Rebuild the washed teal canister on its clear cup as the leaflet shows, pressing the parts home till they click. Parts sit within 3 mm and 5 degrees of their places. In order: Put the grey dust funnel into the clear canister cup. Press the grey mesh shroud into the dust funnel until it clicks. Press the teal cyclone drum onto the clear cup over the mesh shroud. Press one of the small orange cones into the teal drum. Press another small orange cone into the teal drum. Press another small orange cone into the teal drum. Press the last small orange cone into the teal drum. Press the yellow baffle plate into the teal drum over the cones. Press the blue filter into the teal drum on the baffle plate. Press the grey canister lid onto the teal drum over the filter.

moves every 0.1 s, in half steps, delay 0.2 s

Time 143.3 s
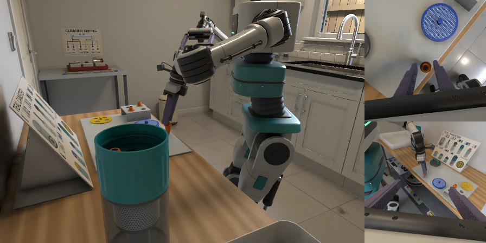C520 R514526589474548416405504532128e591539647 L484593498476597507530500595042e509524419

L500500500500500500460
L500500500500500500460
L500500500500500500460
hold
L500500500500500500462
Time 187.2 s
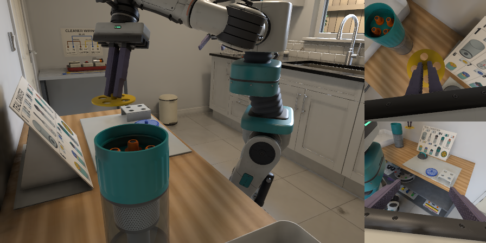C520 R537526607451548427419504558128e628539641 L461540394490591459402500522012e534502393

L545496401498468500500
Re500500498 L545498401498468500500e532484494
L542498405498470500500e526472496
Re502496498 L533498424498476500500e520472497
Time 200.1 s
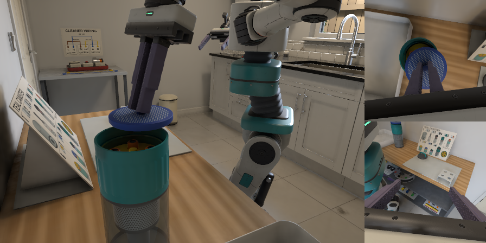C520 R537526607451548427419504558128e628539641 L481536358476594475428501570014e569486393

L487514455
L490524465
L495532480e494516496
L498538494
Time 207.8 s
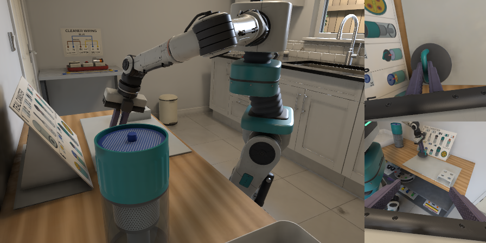C520 R537526607451548427419504558128e628539641 L441587449466594505586529542013e519504399

L507396483500498500500
L508408477500490500500
L510422473500482500500
L512434471500472500500
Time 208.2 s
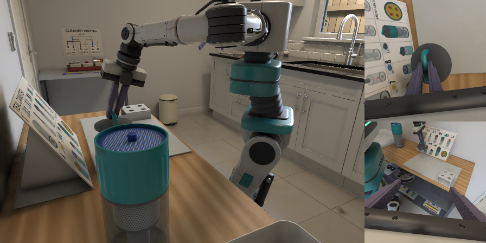C520 R537526607451548427419504558128e628539641 L443565446466594504584529545013e525499396

L512444469500466500500
L512450465500464500500
L514452463500464500500
L515454459500464500500
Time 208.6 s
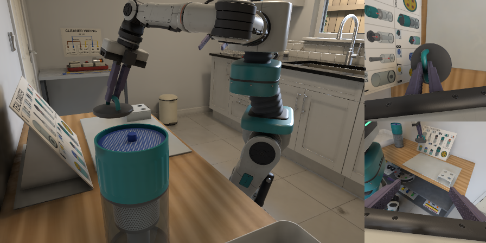C520 R537526607451548427419504558128e628539641 L446551438466594495569529566013e527497395

L517456457500464500500e506502496
L519460453500464500500e506504498
L521464450498462498500
L522470446498462498500
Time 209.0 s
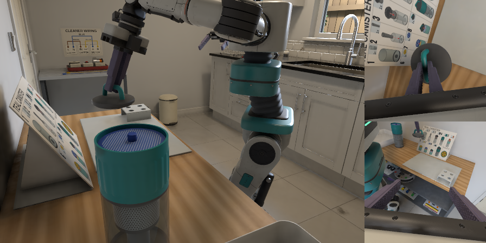C520 R537526607451548427419504558128e628539641 L450542428468594486549529583013e530497394

L522474446500464500500
L524476444500464500500
L526478444500464500500
L526482444498464500500
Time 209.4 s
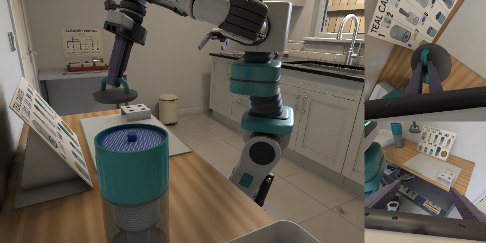C520 R537526607451548427419504558128e628539641 L455536416474594478524529593013e533496394

L526486442498464500500
L526486442500464500500
L526488442500464500500
L526490442500464500500
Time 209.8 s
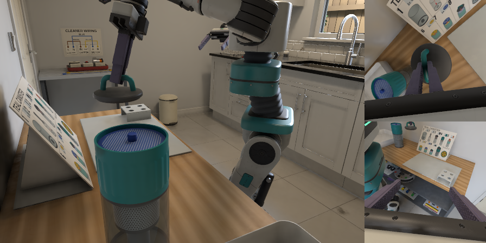C520 R537526607451548427419504558128e628539641 L461533404481594471498529596013e537495393

L526492444498464500500
L528492442498464500500e516484499
L528492442500464500500e524476498
L528494444500464500500e524466500
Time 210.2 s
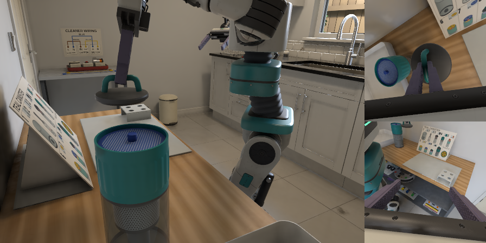C520 R537526607451548427419504558128e628539641 L466531393488594467475529592013e541493392

L526496444498464500500e522462502
L526496444498464500500e520460505
L528496442500464500500e519460507
L528496444500464500500e515458509
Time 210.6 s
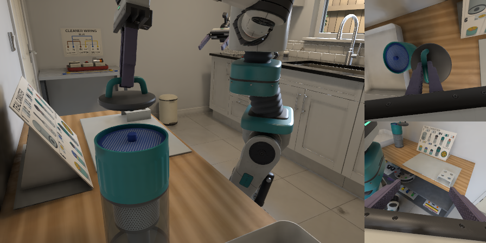C520 R537526607451548427419504558128e628539641 L473530379499594465448529580013e546485392

L528496444500464500500e511456511
L526498446498464502500e507462510
L525498448498466502500e500480506
L521500456500474500500
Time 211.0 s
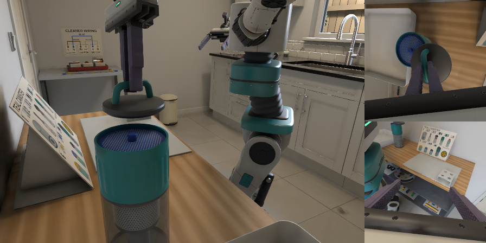C520 R537526607451548427419504558128e628539641 L479530367508594466428529563013e548477394

L516500471500482500500
L509500485498490500500
hold
hold
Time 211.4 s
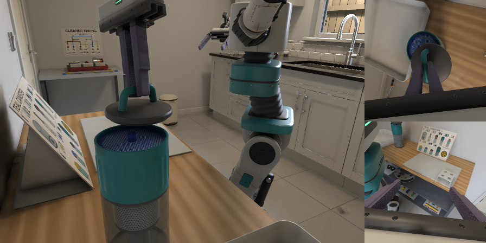C520 R537526607451548427419504558128e628539641 L482530361512594467421529554013e548476395

hold
L497500478
L493502456500502500500
L490508445500504500500
L490514447
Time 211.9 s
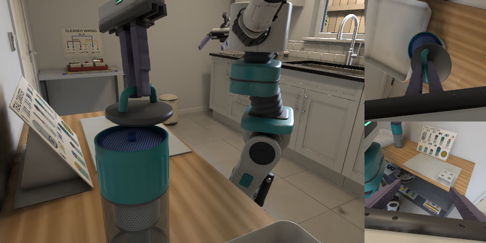C520 R537526607451548427419504558128e628539641 L481530358512594467421529554013e546477395

L494524466500502500500
L499532486498502500500
L500536498
L500534502
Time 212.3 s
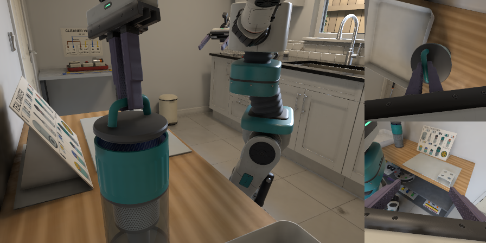C520 R537526607451548427419504558128e628539641 L480536349511594467422529556013e543479394

L498528500
L498528500
hold
hold
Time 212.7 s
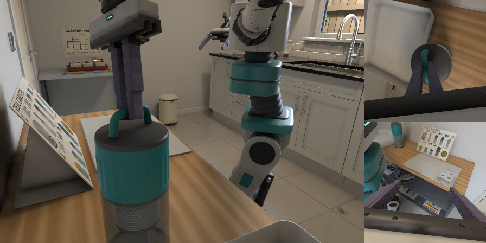C520 R538526608451548427419504558128e628539641 L480537349511593466422529556013e544479394

L498514500504500498523
L498502500
L500500500502500500500
hold
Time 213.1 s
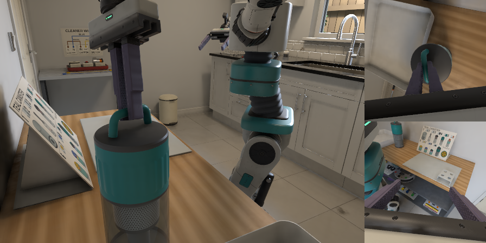C520 R537526607451548427419504558128e628539641 L480537349511594466423529556013e543479394

hold
hold
hold
L500498502
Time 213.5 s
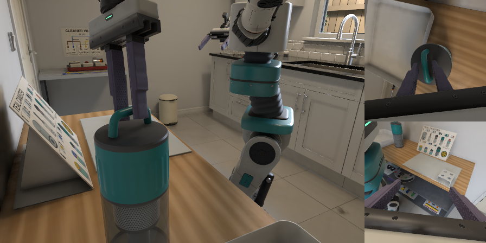C520 R537526607451548428419504558128e628539641 L480537349511594467423529556036e544479394

hold
hold
hold
L500478502
L504452506500500500540
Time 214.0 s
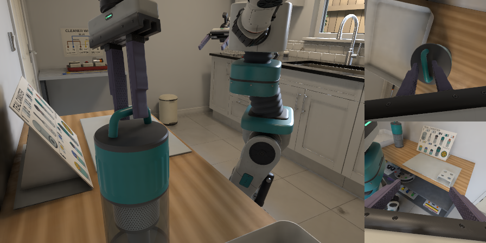C520 R537526607451548427419504558128e628539641 L480536349511594467423529556036e544478394

L515434521500500500540
L527428540500500500540e529462510
L538444562500500500540e549446517
L549466579500500500540e564442522
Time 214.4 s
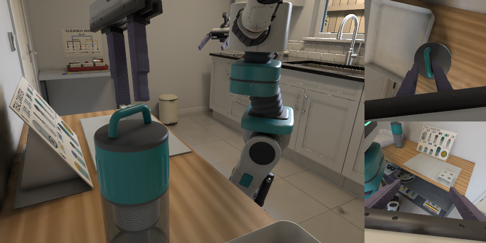C520 R537526607451548428419504558128e628539641 L483524353511594467423529556036e547473396

L556478586502498500525
L556480584
L543486565502500498500
L531490546502500498500
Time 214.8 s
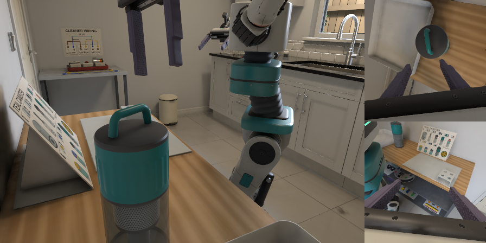C520 R537526607451548427419504558128e628539641 L493518369510594466422529556078e561464400

L516496525
hold
hold
hold
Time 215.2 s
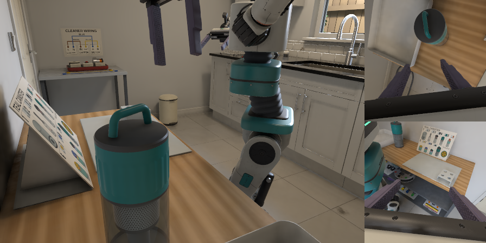C520 R537526607451548427419504558128e628539641 L498516377511594466422529556080e565463401

hold
hold
hold
hold
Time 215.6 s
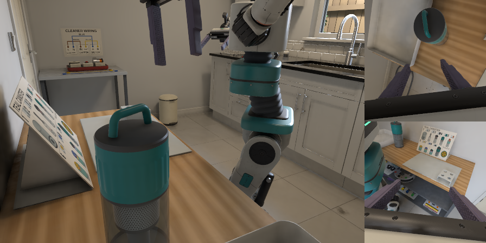C520 R537526607451548427419504558128e628539641 L498516377511594467422529556080e565463401

hold
hold
hold
hold
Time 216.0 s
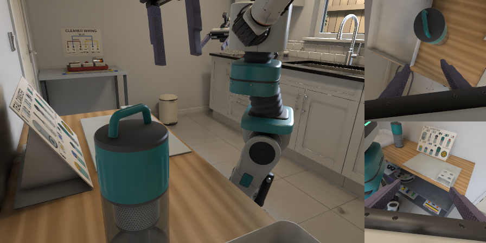C520 R537526607451548427419504558128e628539641 L498516377511594467422529556080e565463401

hold
hold
hold
hold
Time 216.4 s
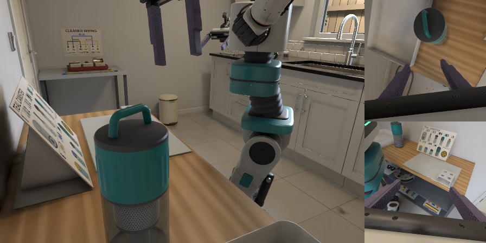C520 R537526607451548427419504558128e628539641 L498516377511594467422529556080e565463401

done
